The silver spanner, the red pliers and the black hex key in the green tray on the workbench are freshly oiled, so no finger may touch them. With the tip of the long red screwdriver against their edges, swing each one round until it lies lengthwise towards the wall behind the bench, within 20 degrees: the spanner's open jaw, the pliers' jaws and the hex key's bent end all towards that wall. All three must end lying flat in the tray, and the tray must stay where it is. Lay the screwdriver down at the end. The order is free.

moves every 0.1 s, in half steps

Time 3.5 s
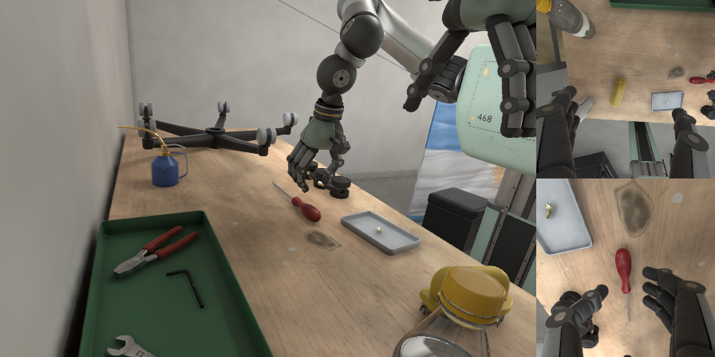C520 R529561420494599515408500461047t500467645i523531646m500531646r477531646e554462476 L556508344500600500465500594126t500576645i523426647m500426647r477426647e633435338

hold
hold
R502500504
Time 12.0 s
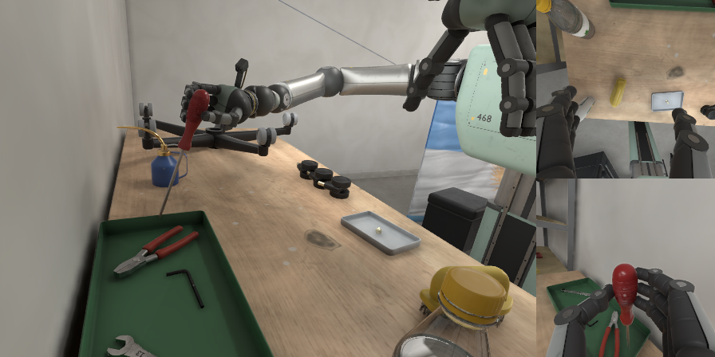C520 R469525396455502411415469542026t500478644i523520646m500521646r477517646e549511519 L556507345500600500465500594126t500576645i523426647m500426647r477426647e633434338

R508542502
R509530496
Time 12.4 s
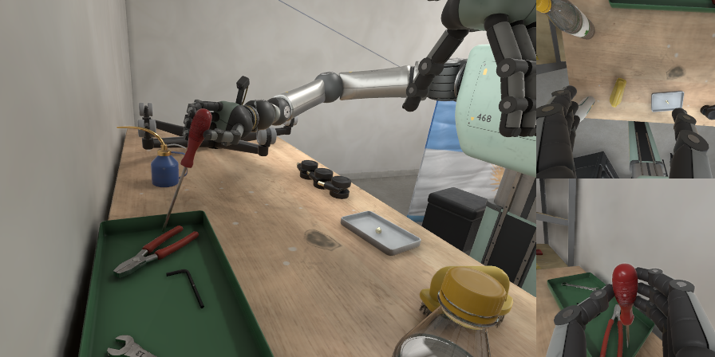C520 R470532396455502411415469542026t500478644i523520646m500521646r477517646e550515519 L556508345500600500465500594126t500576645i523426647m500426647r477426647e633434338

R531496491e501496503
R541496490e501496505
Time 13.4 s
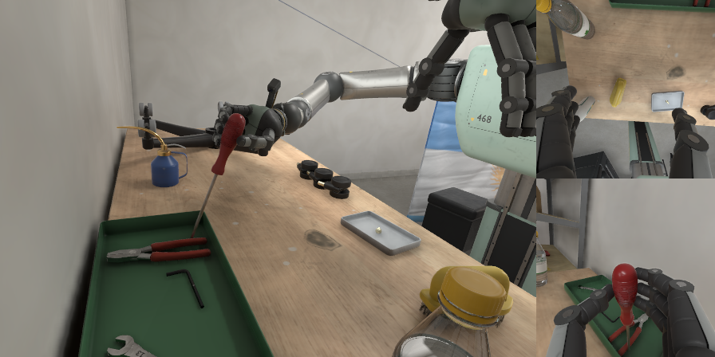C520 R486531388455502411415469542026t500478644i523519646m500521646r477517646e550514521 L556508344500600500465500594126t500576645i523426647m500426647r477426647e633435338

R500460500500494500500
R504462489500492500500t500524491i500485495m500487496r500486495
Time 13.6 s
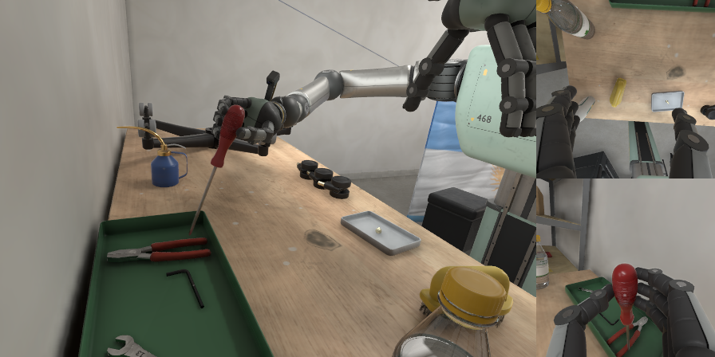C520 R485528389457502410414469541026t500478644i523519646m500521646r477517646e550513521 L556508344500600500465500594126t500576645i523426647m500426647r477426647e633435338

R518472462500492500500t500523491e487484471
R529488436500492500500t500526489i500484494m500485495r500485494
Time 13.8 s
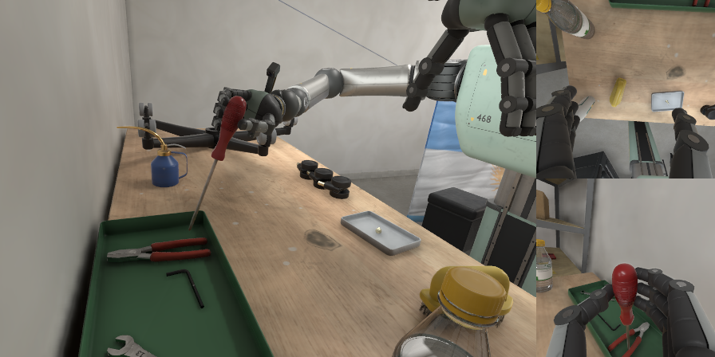C520 R486524385460502408413469538026t500477644i523519646m500521646r477517646e549511519 L556507345500600500465500594126t500576645i523426647m500426647r477426647e633435338

R536498419500490500500t500529486i500482493m500484494r500483493
R536500419500490500500
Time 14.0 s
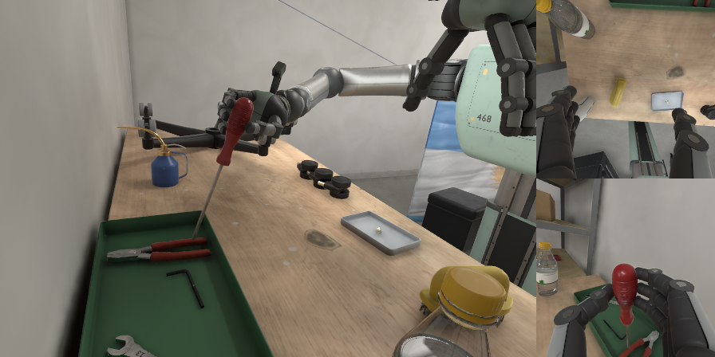C520 R489524379462502407412469535026t500477644i523519646m500521646r477517646e547511513 L556507345500600500465500594126t500576645i523426647m500426647r477426647e633435338

R530496439500492500500e487502451
R519496465500496500500e492496467
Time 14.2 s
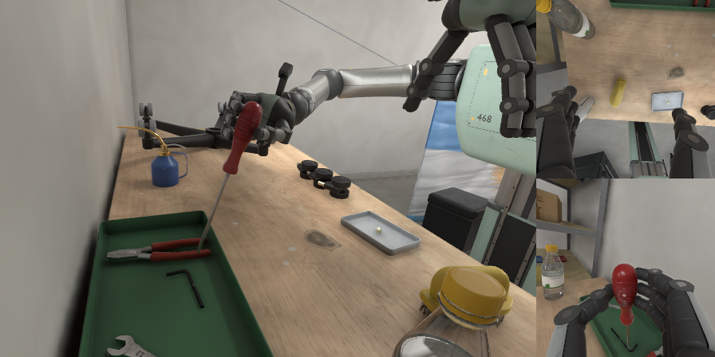C520 R493524369466502406410469531026t500477644i523519646m500521646r477517646e546512508 L556508344500600500465500594126t500576645i523426647m500426647r477426647e633434338

R511496486
hold
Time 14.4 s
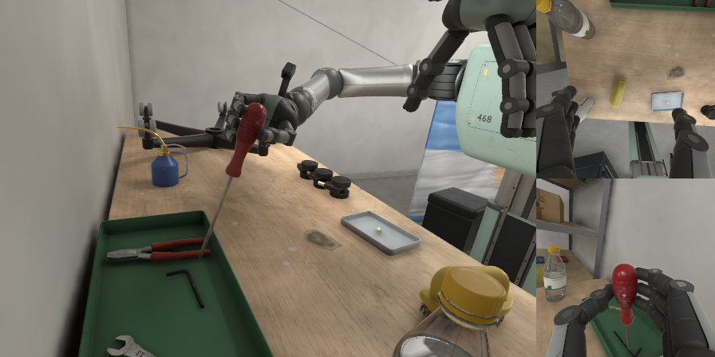C520 R494524367467502406410469531026t500477644i523519646m500521646r477517646e545511506 L556508344500600500465500594126t500576645i523426647m500426647r477426647e633435338

hold
hold
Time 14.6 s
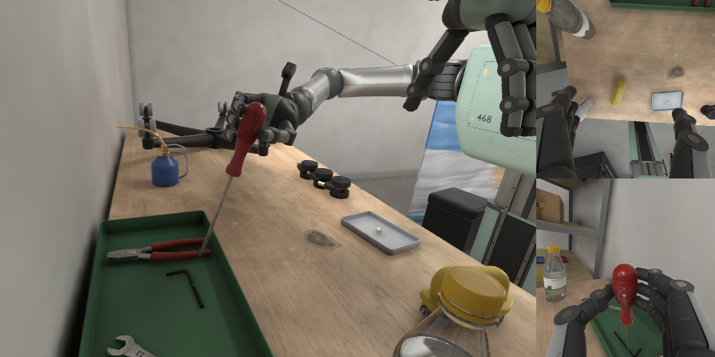C520 R494524367467502406410469531026t500477644i523519646m500521646r477517646e545511506 L556507345500600500465500594126t500576645i523426647m500426647r477426647e633435338

hold
hold
R502506501
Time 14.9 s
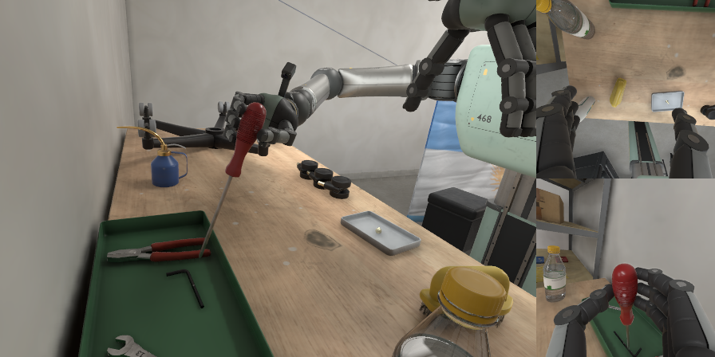C520 R494524367467502406410469531026t500477644i523519646m500521646r477517646e545511506 L556508344500600500465500594126t500576645i523426647m500426647r477426647e633435338

R500514500
R499526497
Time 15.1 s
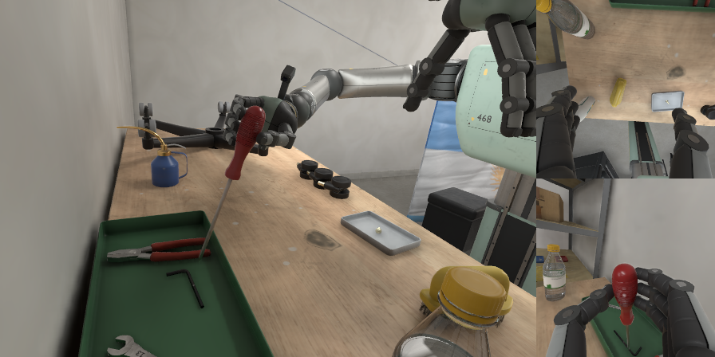C520 R494526367467502406410469531026t500477644i523519646m500521646r477517646e545513506 L557508344500600500465500594126t500576645i523426647m500426647r477426647e633435338

R499532497
R500530500
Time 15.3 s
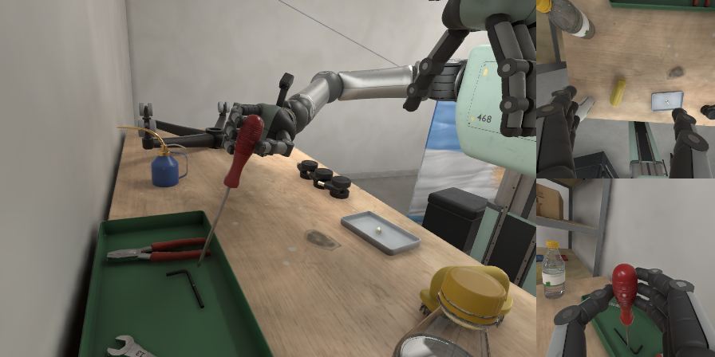C520 R493530367467502406410469531026t500477644i523519646m500521646r477517646e546515505 L556508344500600500465500594126t500576645i523426647m500426647r477426647e633435338

R498518499
R495508497
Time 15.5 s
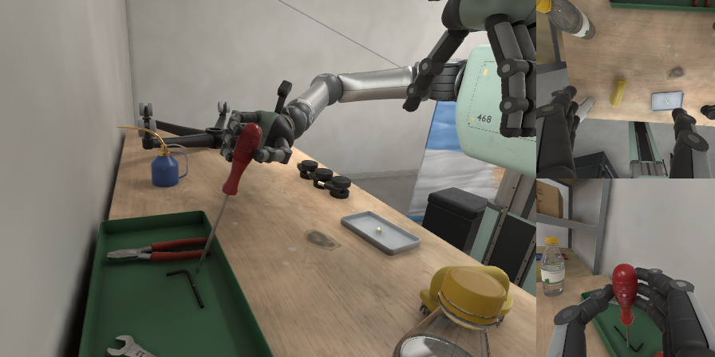C520 R493532367467502406410469531026t500477644i523519646m500521646r477517646e546516504 L556508344500600500465500594126t500576645i523426647m500426647r477426647e633435338

R488502493
R478498487
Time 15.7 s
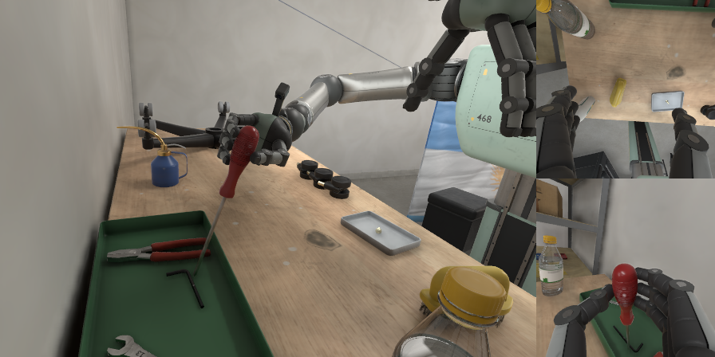C520 R491533366467502406410469531026t500477644i523519646m500521646r477517646e546517503 L556507345500600500465500594126t500576645i523426647m500426647r477426647e633435338

R472498481e494496464
R469498477
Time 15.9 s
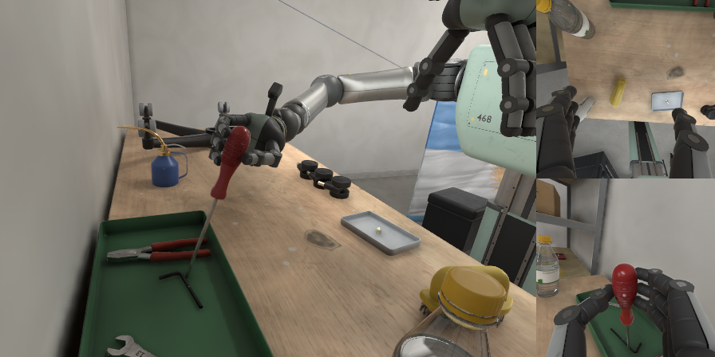C520 R489533364467502406410469531026t500477644i523519646m500521646r477517646e545516499 L557507345500600500465500594126t500576645i523426647m500426647r477426647e633435338

R470498475
R474496473e501520456
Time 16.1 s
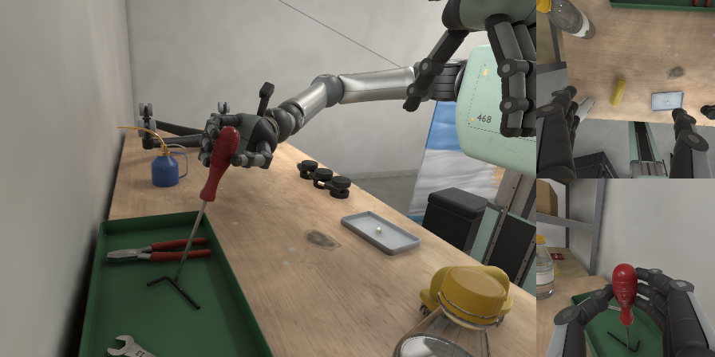C520 R484533361467502406410469531026t500477644i523519646m500521646r477517646e544516495 L556508344500600500465500594126t500576645i523426647m500426647r477426647e633435338

R480498472
R485498475
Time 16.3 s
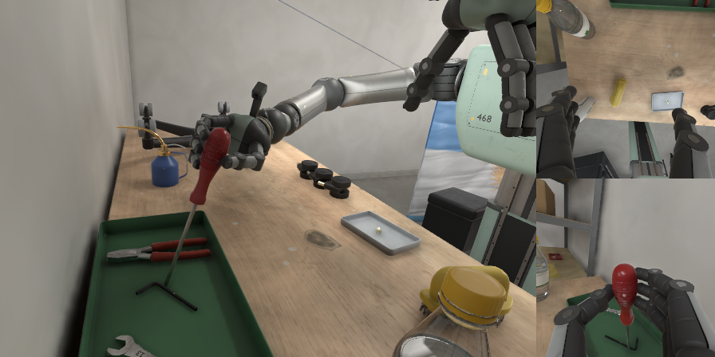C520 R482533358467502406410469531026t500477644i523519646m500521646r477517646e545518491 L556507344500600500465500594126t500576645i523426647m500426647r477426647e633434338

R491496483
R499488495e501510487
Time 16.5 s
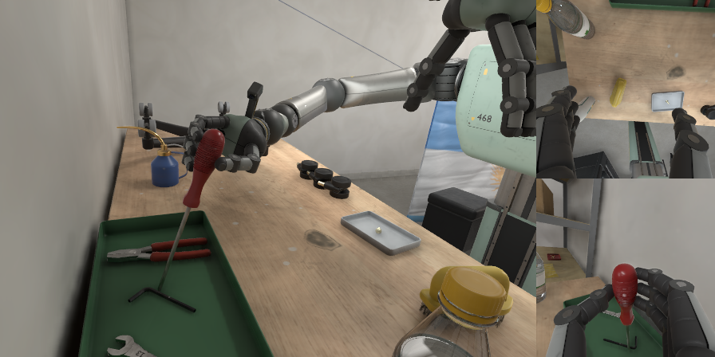C520 R481533356467502406410469531026t500477644i523519646m500521646r477517646e545519488 L556508344500600500465500594126t500576645i523426647m500426647r477426647e633434338

R505476503e501508498
R514472499
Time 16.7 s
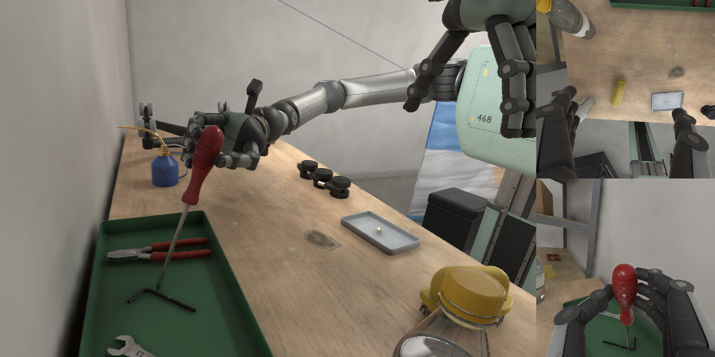C520 R481531355467502406410469531026t500477644i523519646m500521646r477517646e545520489 L556508344500600500465500594126t500576645i523426647m500426647r477426647e633435338

R523472488
R536484468
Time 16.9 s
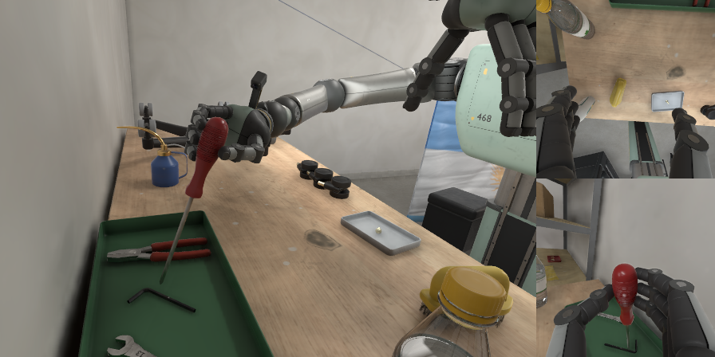C520 R482528355467502406410469531026t500477644i523519646m500521646r477517646e545519489 L556507345500600500465500594126t500576645i523426647m500426647r477426647e633434337

R544494454
R539508458
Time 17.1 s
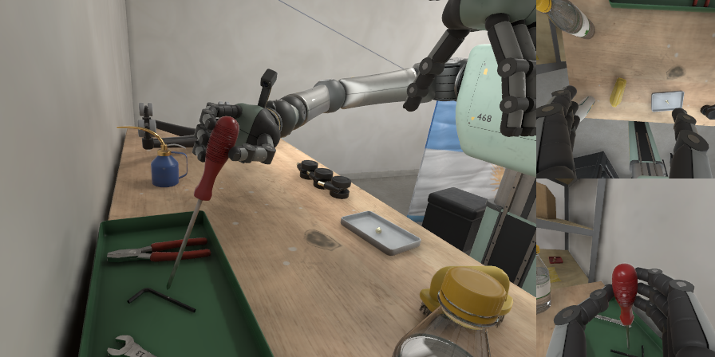C520 R486527351467502406410469531026t500477644i523519646m500521646r477517646e545519486 L557507345500600500465500594126t500576645i523426647m500426647r477426647e633434337

R529516475e502510478
R516520493e502508489
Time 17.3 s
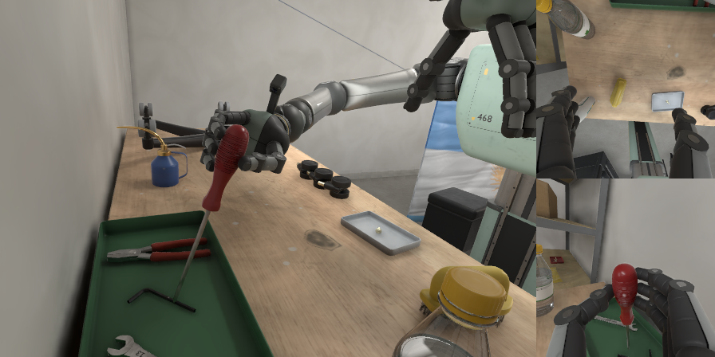C520 R489529347467502406410469531026t500477644i523519646m500521646r477517646e545520484 L557508344500600500465500594126t500576645i523426647m500426647r477426647e633435338

R509520505
R506512517
